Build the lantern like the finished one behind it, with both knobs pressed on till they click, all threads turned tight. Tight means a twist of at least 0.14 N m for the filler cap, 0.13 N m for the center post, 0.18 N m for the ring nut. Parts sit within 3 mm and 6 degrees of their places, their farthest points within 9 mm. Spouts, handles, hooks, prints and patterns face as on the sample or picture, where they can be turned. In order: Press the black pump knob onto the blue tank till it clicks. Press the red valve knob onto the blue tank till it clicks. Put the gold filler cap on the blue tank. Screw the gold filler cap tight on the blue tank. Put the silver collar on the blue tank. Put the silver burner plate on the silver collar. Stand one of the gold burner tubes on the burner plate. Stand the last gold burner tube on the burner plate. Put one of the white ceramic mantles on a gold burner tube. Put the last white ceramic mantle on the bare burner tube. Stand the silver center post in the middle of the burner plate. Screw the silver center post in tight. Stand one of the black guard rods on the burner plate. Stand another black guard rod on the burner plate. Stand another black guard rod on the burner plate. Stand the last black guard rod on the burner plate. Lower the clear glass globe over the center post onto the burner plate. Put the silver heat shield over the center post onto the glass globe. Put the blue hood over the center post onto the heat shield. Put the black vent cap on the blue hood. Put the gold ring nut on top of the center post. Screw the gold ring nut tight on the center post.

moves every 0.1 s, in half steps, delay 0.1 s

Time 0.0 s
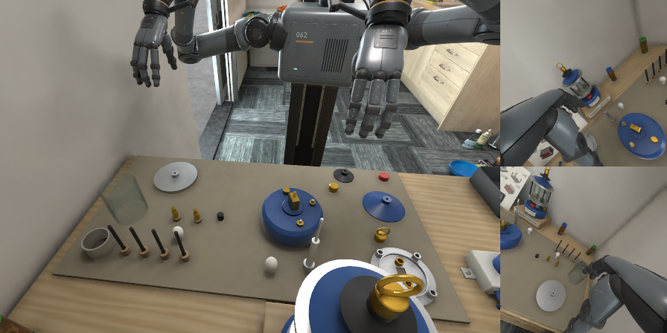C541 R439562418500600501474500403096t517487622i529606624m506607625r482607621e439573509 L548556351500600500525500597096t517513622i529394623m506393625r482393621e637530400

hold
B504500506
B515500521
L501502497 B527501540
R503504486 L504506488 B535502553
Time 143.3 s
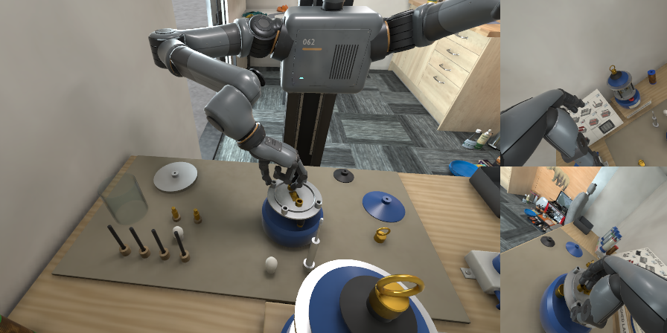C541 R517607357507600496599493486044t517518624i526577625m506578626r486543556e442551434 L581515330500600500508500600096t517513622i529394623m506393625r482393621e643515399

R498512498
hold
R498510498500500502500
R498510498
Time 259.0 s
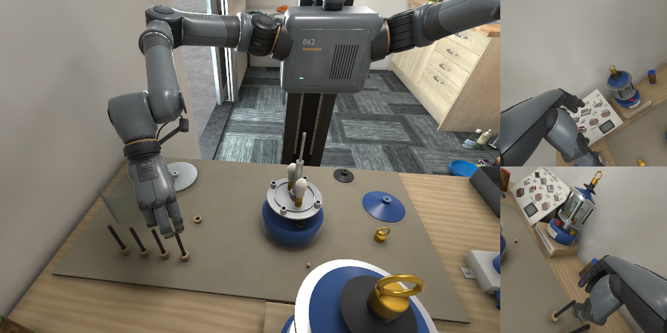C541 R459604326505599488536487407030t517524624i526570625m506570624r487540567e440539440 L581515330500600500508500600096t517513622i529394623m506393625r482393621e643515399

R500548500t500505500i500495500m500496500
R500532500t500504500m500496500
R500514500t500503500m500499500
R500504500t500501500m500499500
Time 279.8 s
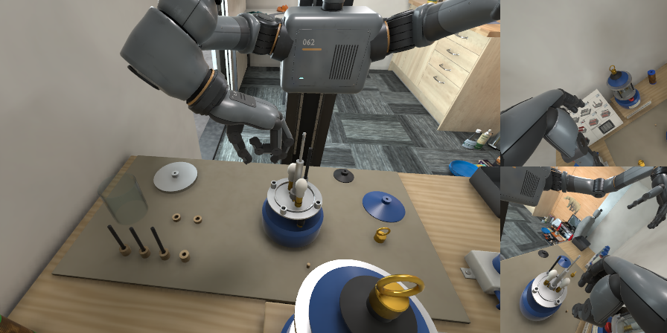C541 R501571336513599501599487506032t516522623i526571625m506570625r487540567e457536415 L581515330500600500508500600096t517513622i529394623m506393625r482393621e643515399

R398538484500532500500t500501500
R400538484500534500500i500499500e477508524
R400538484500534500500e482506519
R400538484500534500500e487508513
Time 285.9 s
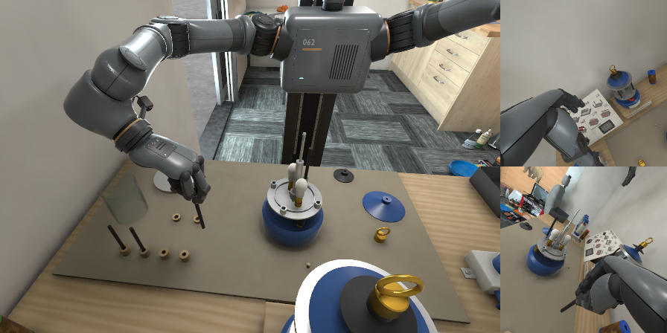C541 R473588333512599496594487470000t517539624i524549624m506556625r487541560e447542426 L581515330500600500508500600096t517513622i529394623m506393625r482393621e643515399

R598450515502474500500t501505498m500496498
R598450515500474498500t501506498i500498499r500500499e521484473
R598450515500474498500e525478474
R598450515500474500500
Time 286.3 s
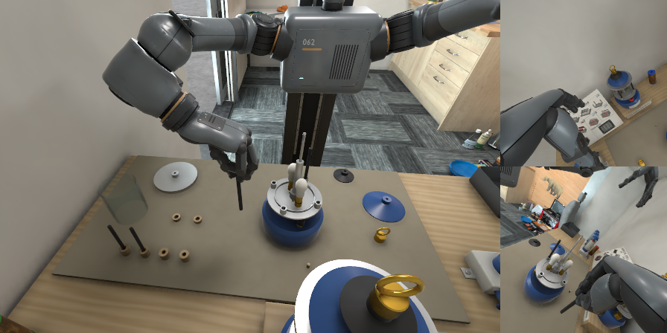C541 R494578336513599498598487488000t517539624i524549624m506556625r487541560e450539422 L581515330500600500508500600096t517513622i529394623m506393625r482393621e643515399

R600450514500474500500i500498500
R600450514500474500500
R598454515500474500500e545484461
R596472515500474500500t500503499i500499499m500497499e547486463
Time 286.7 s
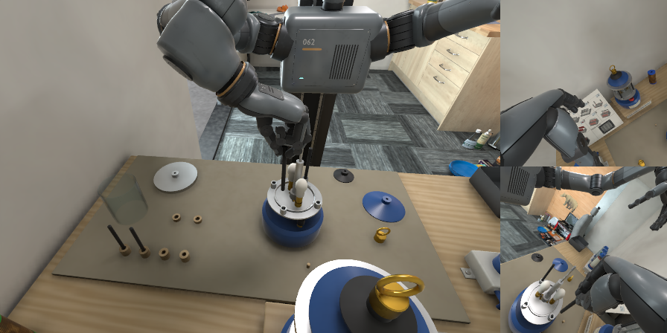C541 R516567339513599501599487508000t517540623i524549624m506556625r487541559e458536415 L581515330500600500508500600096t517513622i529394623m506393625r482393621e643515399

R591496514500476500500t500504499i500498499r500500501e545496465
R564534510502484498500t500505498e526514478
R532562505500492498500t501507498m500496499e506524488
R508566500r500500499
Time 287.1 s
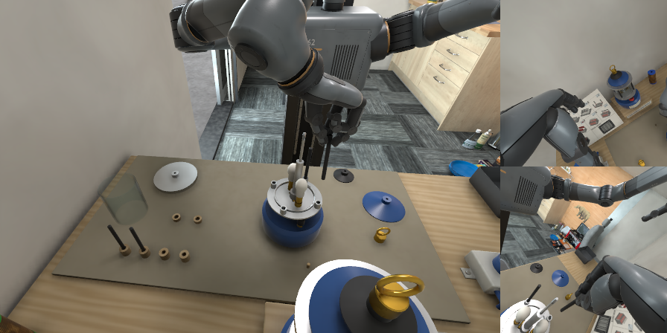C541 R535566342512599503596487525000t517538624i523546623m506556625r487541560e467535408 L581515330500600500508500600096t517513622i529394623m506393625r482393621e643515399

R500548500t501505499m500497499
R498526502500500500500r500500501
Ri500502501r500500501
hold
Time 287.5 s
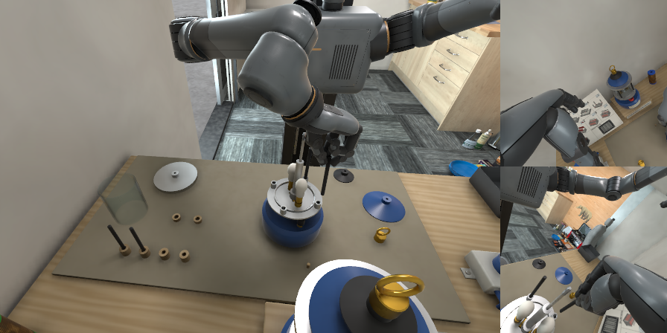C541 R536577342513599503596487526000t516538624i523546623m506556625r487541559e466539408 L581515329500600500508500600096t517513622i529394623m506393625r482393621e643515399

hold
hold
Rt500505498i500499500m500496498
R500500500
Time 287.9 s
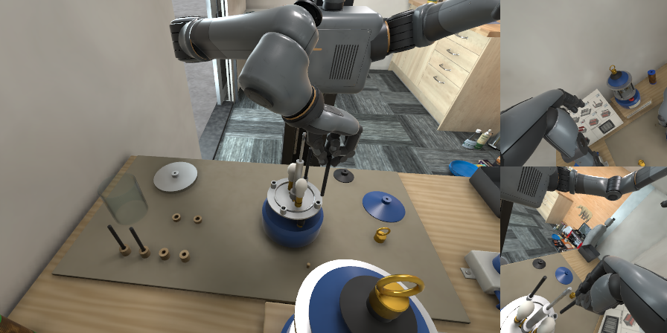C541 R536577342513599503596487526000t517539624i524548624m506556625r487541560e466539408 L581515330500600500508500600096t517513622i529394623m506393625r482393621e643515399

Rt500505498r500500499
hold
hold
R500512500502500502500
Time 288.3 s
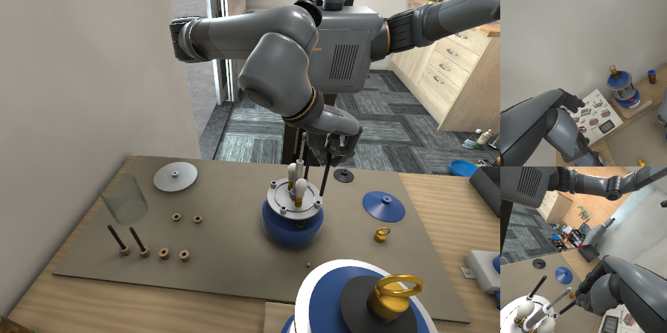C541 R536577342513599503596487526000t517539623i524548624m506556625r487541560e466539408 L581515330500600500508500600096t517513622i529394623m506393625r482393621e643515399

R500522500503500503500
R500526500503500503500
R500524500
R500516500500500502500
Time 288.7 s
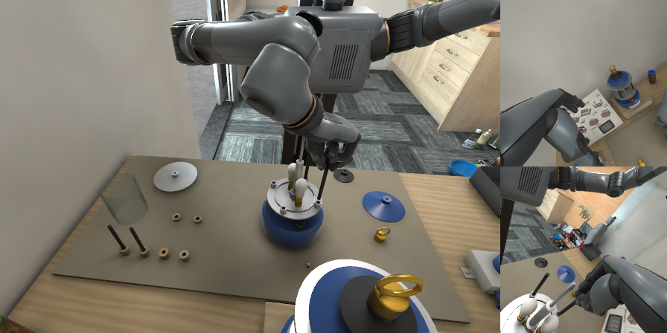C541 R536581342511599505596488526000t517539623i524548624m506556625r487541560e466541407 L581515329500600500508500600096t517513622i529394623m506393625r482393621e643515399

R502508500
R502506500
R502506500
R502506500
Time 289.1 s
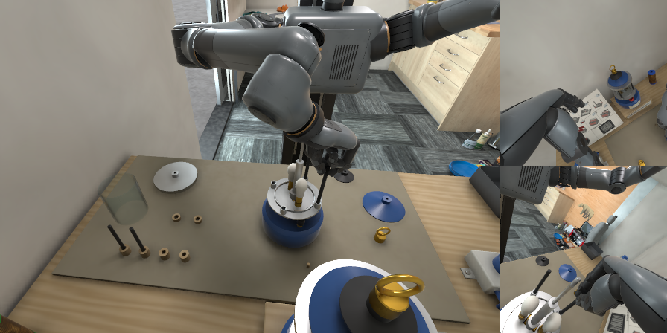C541 R536583342510599505596489525000t517539623i524548624m506556625r487541560e467542407 L581515330500600500508500600096t517513622i529394623m506393625r482393621e643515399

R502506500
R500506500
R500506502
R500504502
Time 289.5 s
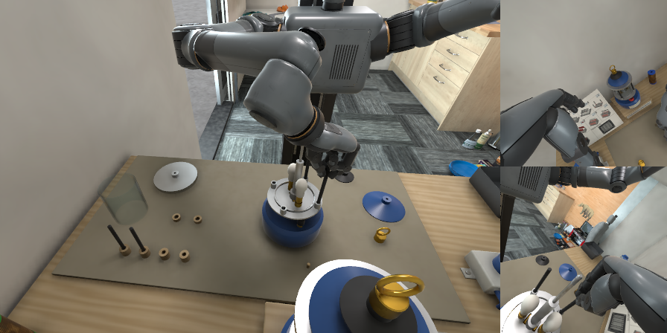C541 R536585342510599505596489525000t517539623i524548624m506556625r487541560e467543406 L581515329500600500508500600096t517513622i529394623m506393625r482393621e643515399

hold
hold
R500510500
R500518500t500504499e500500500
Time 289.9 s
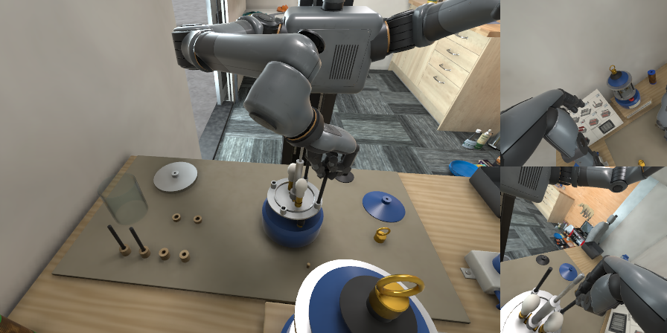C541 R536585342510599505596489525000t517539623i524548624m506556625r487541560e466543406 L581515330500600500508500600096t517513622i529394623m506393625r482393621e643515399

Rt500501500m500499500
Rt500499500i500501500m500501500
Rt500499500i500502500m500502500
Rt500498500i500503500m500502500
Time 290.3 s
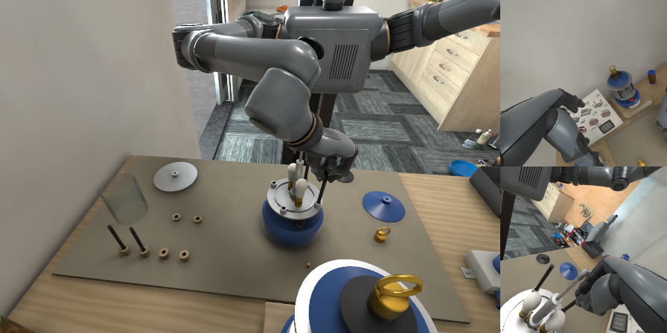C541 R536587342510599505596489526000t516538624i524548624m506556625r487541560e467543406 L581515330500600500508500600096t517513622i529394623m506393625r482393621e643515399

Rt500498500i500503500m500503500
Rt500494500i501508500m500506500r500500501
R500500500t501491500i501515501m500508500r500499504
Rt501493500m500505500r500499505
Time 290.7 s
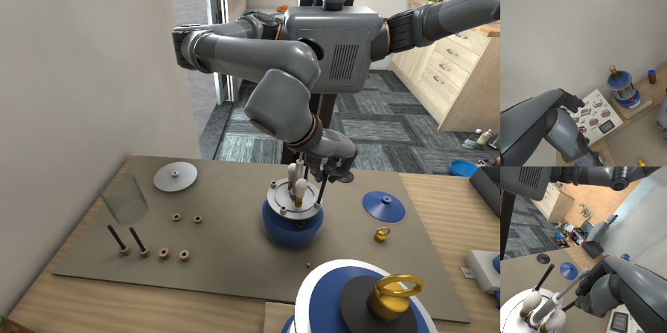C541 R536588342510599505596489525004t516535624i524552624m506560625r487541560e466543406 L581515329500600500508500600096t517513622i529394623m506393625r482393621e643515399

Rr500499505
Rt500499500
Rm500500499r500500502
hold
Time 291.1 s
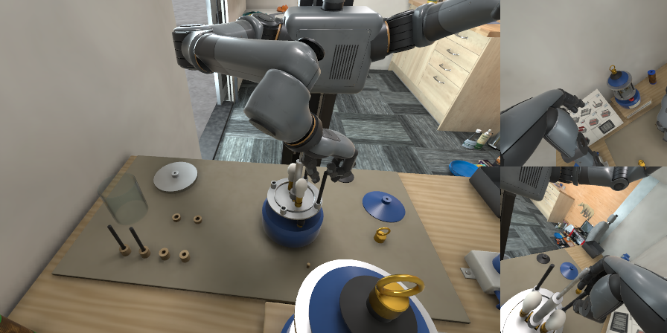C541 R536588342510599505596489525020t517529624i525565625m506565625r487540565e467543406 L581515330500600500508500600096t517513622i529394623m506393625r482393621e643515399

Rr500500501
hold
hold
hold
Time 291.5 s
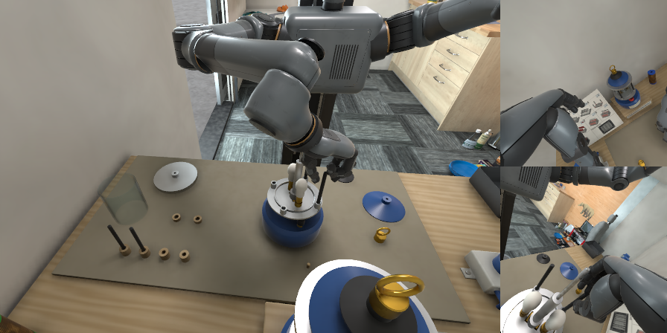C541 R536588342510599505596489525020t517528624i525565625m506565624r487540566e467543406 L581515330500600500508500600096t517513622i529394623m506393625r482393621e643515399

R500478502
R498454500
R494428499500502500500
R484418500500504500500t500497500i500503500m500503500
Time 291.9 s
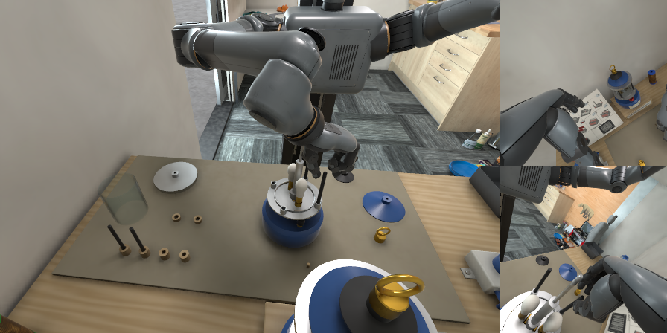C541 R536583342510599505596489526020t517528624i525565625m506565624r487540567e467541407 L581515329500600500508500600096t517513622i529394623m506393625r482393621e643515399

R454432496500514500500t500495500i500505500m500505500e480470521
R422460491500524500500e462478533
R401494488500528498500e450494544
R395522487500528498500e450506544
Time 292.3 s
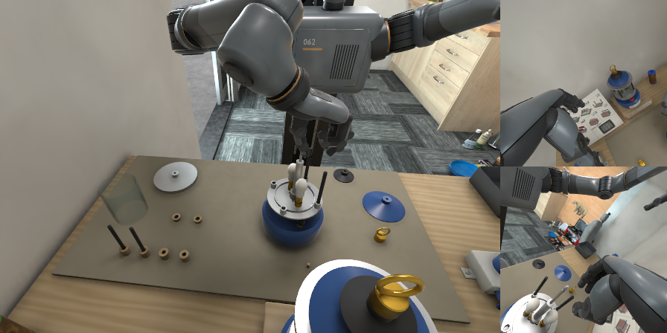C541 R527569341510599504598489516028t517525624i526569625m506569624r487540567e463536411 L582515330500600500508500600096t517513622i529394623m506393625r482393621e643515399

R396534486500528500500e456510543
R400534486500530500500e462510539
R400534486498530500500e465510537
R398534486498530500500e470508538
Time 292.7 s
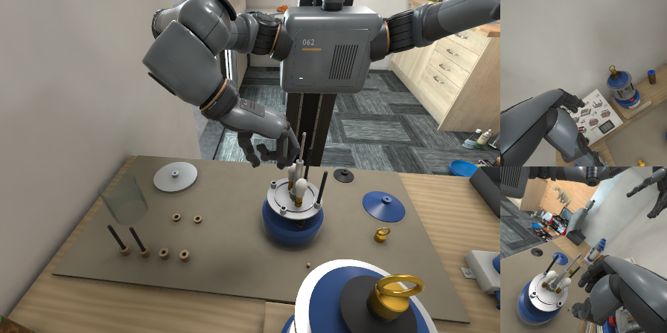C541 R504575338512599501599488494030t517524624i526570625m506570624r487540567e453537420 L581515329500600500508500600096t517513622i529394623m506393625r482393621e643515399

R396532487500530500500e476506532
R399532488500530500500
R400532486498530500500
R400534486498528500500
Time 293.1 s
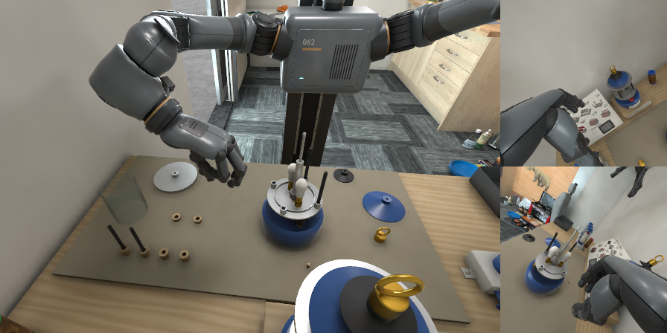C541 R482582335512599498595488471030t517524624i526570625m506570624r487540567e447539427 L581515330500600500508500600096t517513622i529394623m506393625r482393621e643515399

R401532488498528500500
R399532488500530500500e494506510
R398534486500530500500
R400532486498528500500
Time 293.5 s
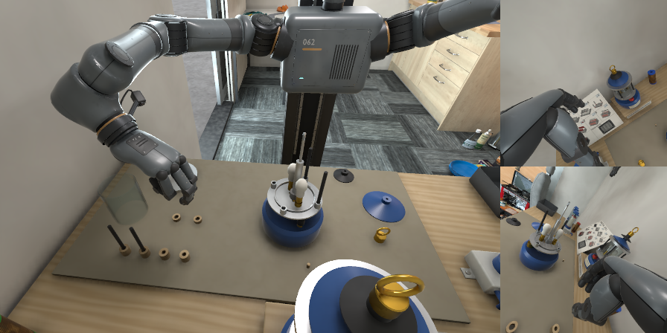C541 R460590332511599495586488451030t517524624i526570625m506570624r487540567e445542430 L581515330500600500508500600096t517513622i529394623m506393625r482393621e643515399

R409532488498526500500
R417526488498526500500
R437520492500520500500
R458512495500512500500
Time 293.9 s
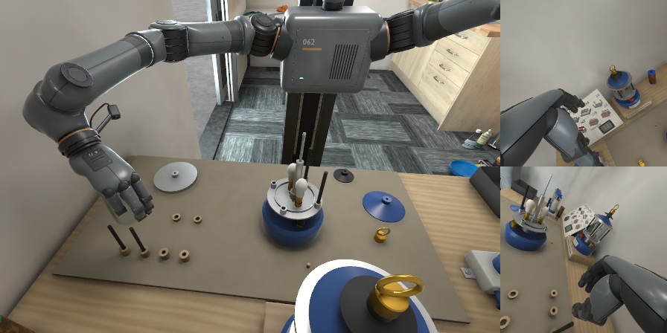C541 R439597329510599492575487435030t517524624i526570625m506570624r487540567e445546428 L581515329500600500508500600096t517513622i529394623m506393625r482393621e643515399

R479508497498506502500
hold
hold
hold
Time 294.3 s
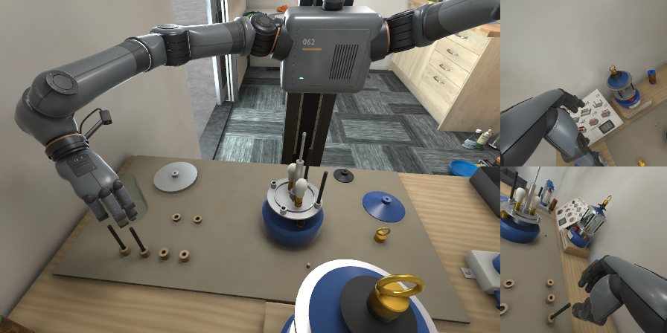C541 R433599328509599491571487431030t517524624i526570625m506570624r487540567e446547426 L581515329500600500508500600096t517513622i529394623m506393625r482393621e643515399

hold
hold
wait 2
R498518502
R499540504
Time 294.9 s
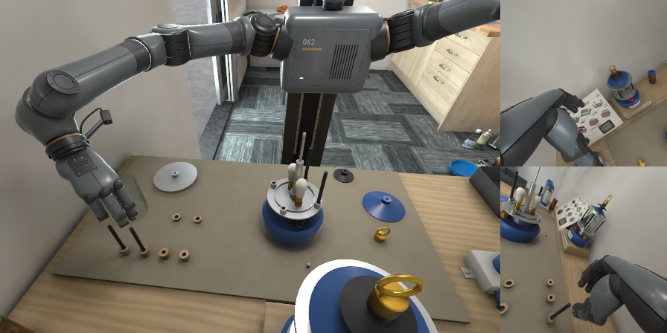C541 R433599328509599491571487431030t517524624i526570625m506570624r487540567e446547427 L581515330500600500508500600096t517513622i529394623m506393625r482393621e643515399

R500554502e501516494
R500554500t500504500i500496500m500498500e505514493
R502546500t500505500i500495500m500496500
R502532502m500496500
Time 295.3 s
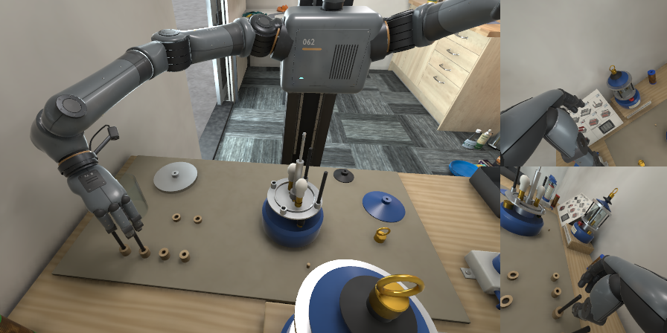C541 R433610329509599491571487431027t517525624i525568625m506569624r487540567e447550426 L581515329500600500508500600096t517513622i529394623m506393625r482393621e643515399

R500516502t500503499i500498499m500499500
Rt500507498i500496499m500498499r500500498
Rt499500500i500500499m500499500r500500501
Rt500500501i500499501m500498501r500500501
Rt500501501i500497501m500497501r500500501
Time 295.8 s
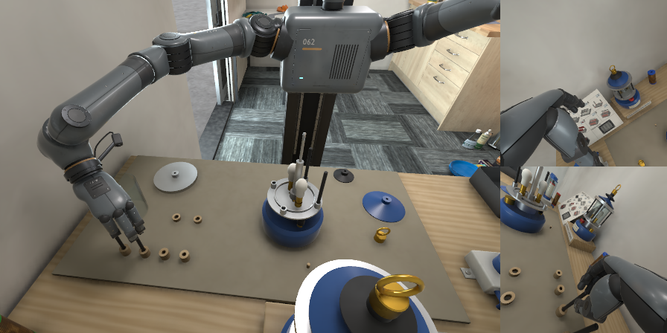C541 R433613329509599491571487430017t517531623i525564624m506565624r487540566e447552426 L581515330500600500508500600096t517513622i529394623m506393625r482393621e643514399

Rt500503500m500496500
Rt500505500i499494500m500494500
Rt500504500i499493500m500495500
Rt500504500i499493499m500495500
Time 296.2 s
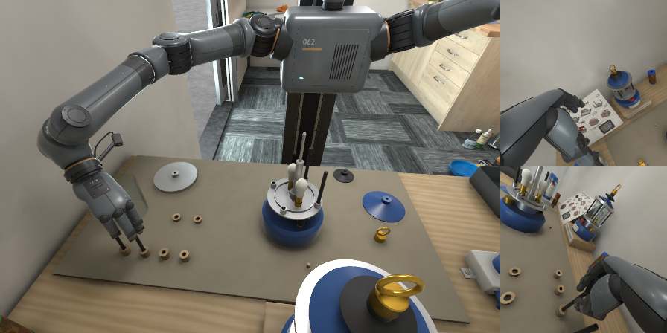C541 R433613329509599491571487430010t517534623i525559625m506560625r487540567e447552426 L581515330500600500508500600096t517513622i529394623m506393625r482393621e643515399

Rt500504500i499493499m500494500
Rt500504500m500495500
Rt500504500m500494500
Rt500502499m500499499
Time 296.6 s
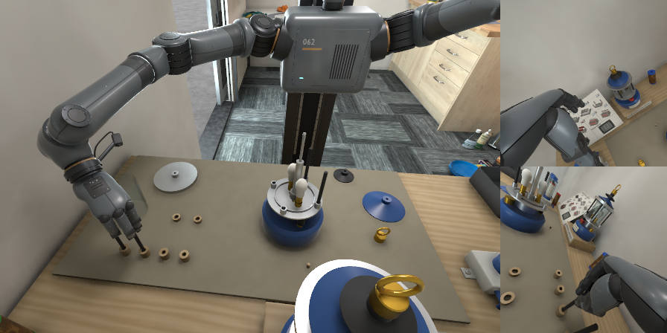C541 R433613329509599491571487430000t517537624i524552625m506555625r487540567e447552426 L581515330500600500508500600096t517513622i529394623m506393625r482393621e643514399

Rt501506498i500498499m500498498r500500498
Rt501508497i500497499m500497497r500500497
Ri500496499m500495498r500500497
Rr500500497
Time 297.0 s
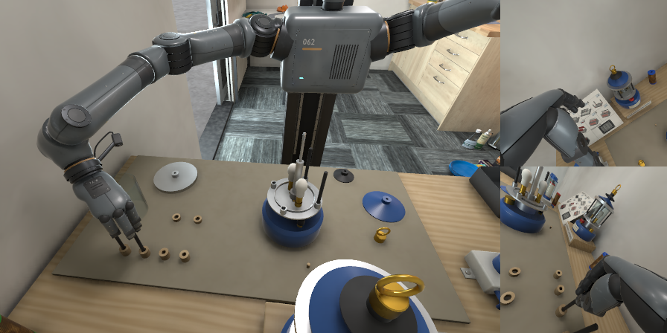C541 R433613329509599491571487430000t517539623i524552624m506555625r487540565e447552426 L581515329500600500508500600096t517513622i529394623m506393625r482393621e643515399

Rr500500497
Rr500500497
Ri500498499r500500497
hold
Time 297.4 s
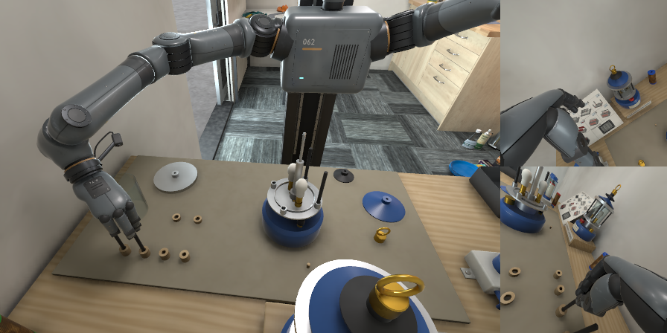C541 R433613329509599491571487430000t517539623i524550624m506554625r487540561e447552426 L581515330500600500508500600096t517513622i529394623m506393625r482393621e643514399

Rr500501497
hold
hold
R502500502t500506498r500501499
hold
